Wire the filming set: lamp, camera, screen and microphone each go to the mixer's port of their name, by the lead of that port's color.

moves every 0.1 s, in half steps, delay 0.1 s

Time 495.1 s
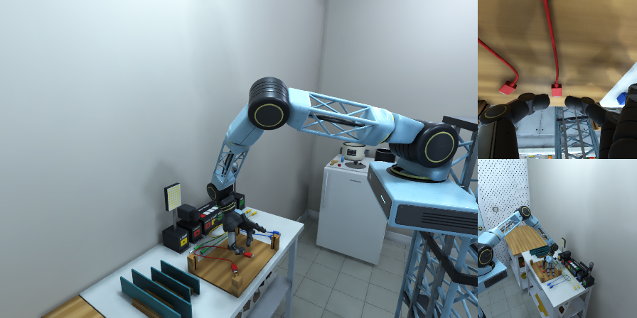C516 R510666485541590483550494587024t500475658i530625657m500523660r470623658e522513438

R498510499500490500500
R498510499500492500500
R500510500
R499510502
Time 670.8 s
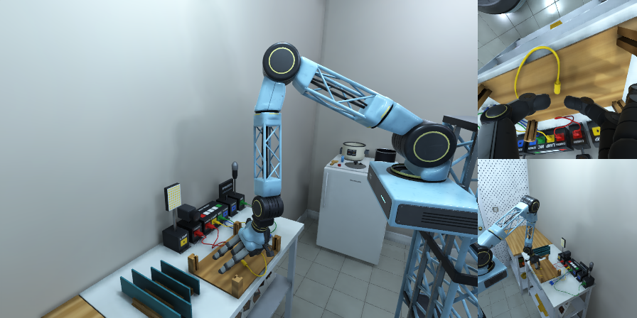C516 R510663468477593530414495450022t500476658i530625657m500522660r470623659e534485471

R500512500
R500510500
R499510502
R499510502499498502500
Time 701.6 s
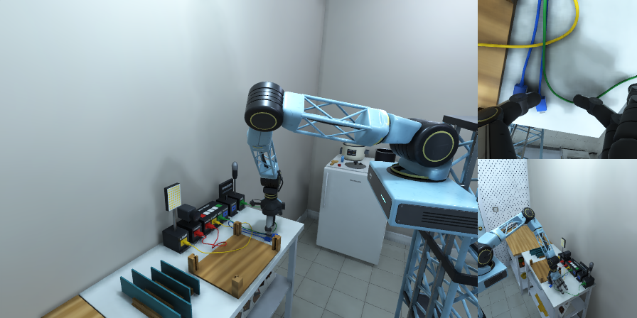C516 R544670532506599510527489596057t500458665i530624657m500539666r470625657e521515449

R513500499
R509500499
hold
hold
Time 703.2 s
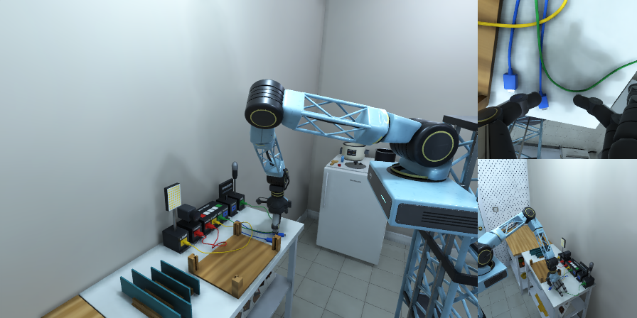C516 R550668533506599510527489596056t500460664i530624657m500539666r470625657e521514451

hold
R500492496498498495500t500503495m500496495
R501486492496496489500t500506494m500493494
R500486489494496484500t500509495m500490495
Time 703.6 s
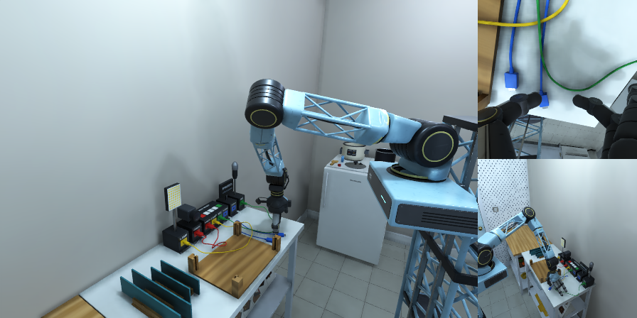C516 R550667532509599509526489596051t500461661i530624657m500536664r470625657e521514450

R501494487493496480500t500509498m500490498
R502500486492494477500m500494499
R503502484492492477500t500505500m500494499
R504504485492492477500t500504501m500496500
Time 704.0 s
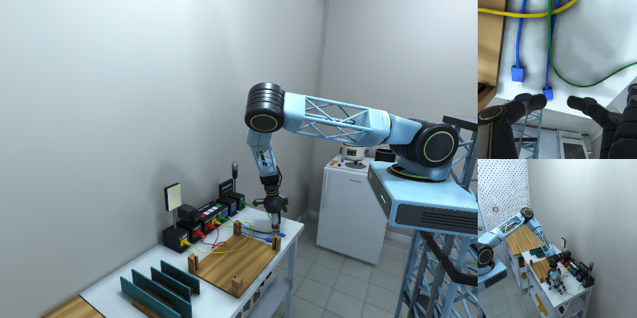C516 R551665529524597504520491598032t500471657i530624657m500526660r470625657e520518443

R503504484490494478500t500503500m500497499
R503506482490494478500t500508497i500495504m500489495r500495504e494548469
R504504485492494479500t500501500i500501500m500499500r500501500
R505504489496496485500t500502499i500500501m500496499r500500501
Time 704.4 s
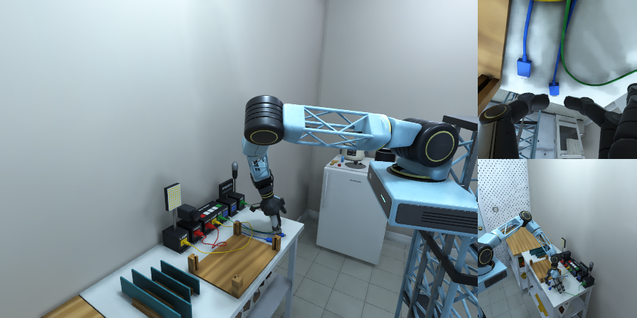C516 R552666526537593500515494599020t500476657i530622659m500519657r470623659e520525439

Rt500498502i500503498m500505503r500502498
Rt500499501
R500498500r500501499
Rr500503497
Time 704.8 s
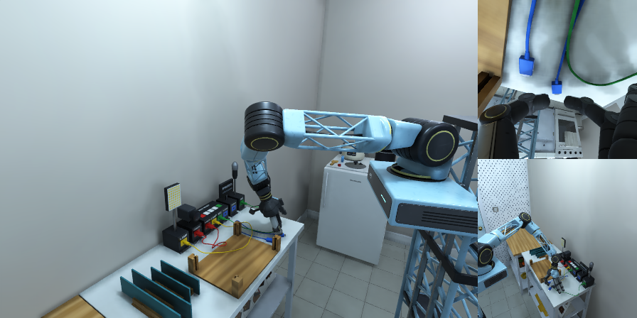C516 R553666525542591500513494599024t500475658i530625657m500522660r470621661e519529436

R500500500r500503497
R500502500r500504496
R500506500499498502500r500503497
R498508499r500503497
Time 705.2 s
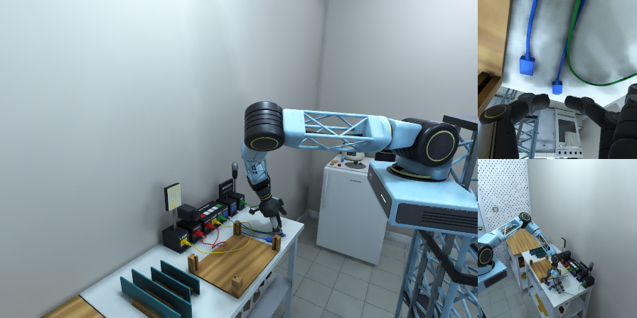C516 R552667525541591500513495599025t500475658i530625657m500523660r470620661e519529437

R498510499500496500500r500503497
R498510499r500503497
R498510499502496501500r500503497
R500508500r500503497
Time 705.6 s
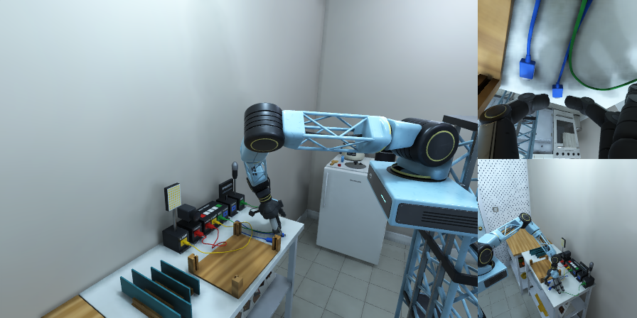C516 R552669525541591501510494599025t500475658i530625657m500523660r470618663e519530436

R500508500500496500500r500506494
R500508500
R498510499
R500508500
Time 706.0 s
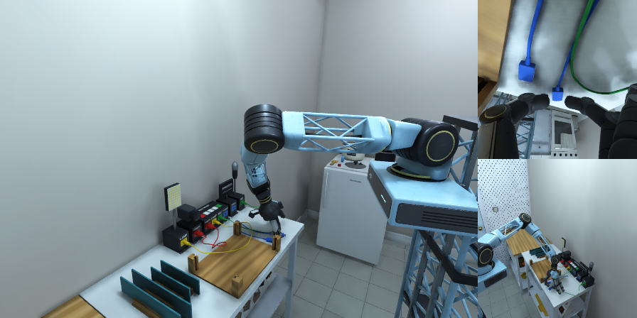C516 R552671525541591502509494599025t500475658i530625657m500523660r470618662e519531436

R500508500
R499508502
R500508500
R500508500
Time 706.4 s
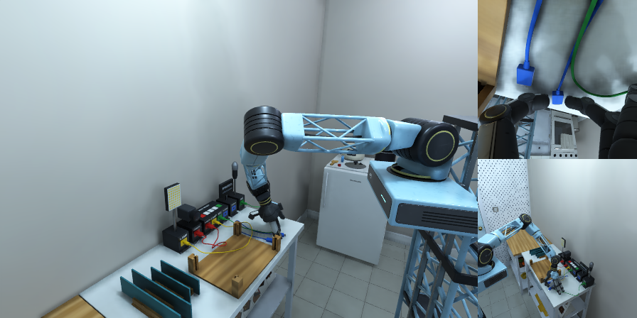C516 R552672525541591502509494599025t500475658i530625657m500523660r470619662e519532437

R500506500
R500506500
R500506500
R500506500
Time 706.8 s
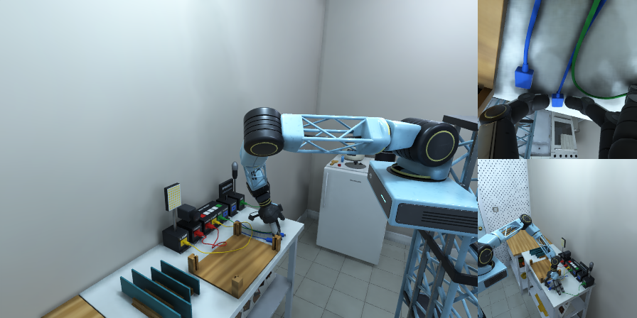C516 R552674525541591502509494599025t500475658i530625657m500523660r470619662e519533437

R500506500i500501499
R500508500i500501498
R500500500i500501499
Ri500499500
Ri500499501
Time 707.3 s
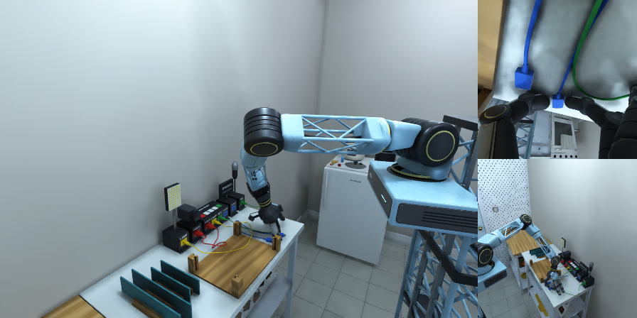C516 R552674525541591502509494599024t500475658i530626655m500523660r470619662e519533438

hold
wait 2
Rt500503501m500496500
Rt500505500m500495500
Rm500495500
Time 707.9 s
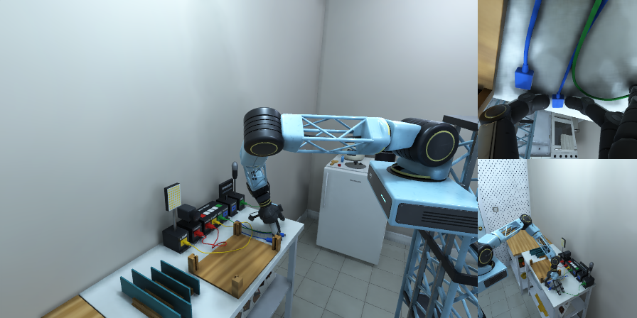C516 R552674525541591502509494599022t500476658i530625656m500521660r470619662e519533437

Rt500504500m500495500
Rt500503498i500498502m500493496r500505495
R502504501t500511494i500494505m500480488r500502498
Rt500519488i500493506m500469478r500499501
